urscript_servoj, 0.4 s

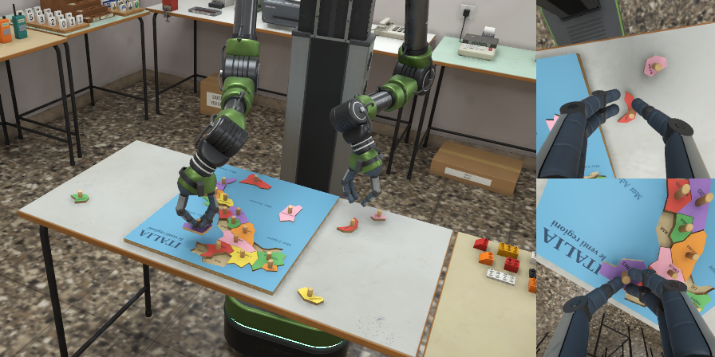R joints -16 18 73 -36 -80 -108, 589 -136 79, -5 1 -100, -60 80 4, 3, tips 0 -11 145, 12 12 147, -12 7 146. L joints -22 -26 117 -39 -93 -88, 297 207 68, -1 -1 -100, 33 95 -2, 15, tips 0 17 146, 12 -16 147, -12 -16 146. Torso joints 698. Base. Camera 1589 337 828, -83 -25 -49, -33 94 6
servoj([-0.2841, 0.3185, 1.2727, -0.6352, -1.3954, -1.8905]) # right
rq_move(248) # right
set_thumb([0.000, -0.011, 0.145]) # right
set_index([0.012, 0.012, 0.147]) # right
set_middle([-0.012, 0.007, 0.146]) # right
servoj([-0.3836, -0.4602, 2.0413, -0.6829, -1.6156, -1.5405]) # left
rq_move(224) # left
set_thumb([0.000, 0.017, 0.146]) # left
set_index([0.012, -0.016, 0.147]) # left
set_middle([-0.012, -0.016, 0.146]) # left
set_torso([0.698])
set_base([0.000, 0.000, 0.0000])

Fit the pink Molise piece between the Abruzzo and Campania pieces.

servoj([-0.3762, 0.5113, 0.9629, -0.6372, -1.2903, -1.8331]) # right
rq_move(255) # right
set_thumb([0.000, -0.009, 0.145]) # right
set_index([0.012, 0.009, 0.146]) # right
servoj([-0.1429, -0.5763, 2.0852, -0.6905, -1.3961, -1.6783]) # left
rq_move(223) # left
set_thumb([0.000, 0.016, 0.146]) # left
set_index([0.012, -0.015, 0.147]) # left
set_middle([-0.012, -0.015, 0.147]) # left
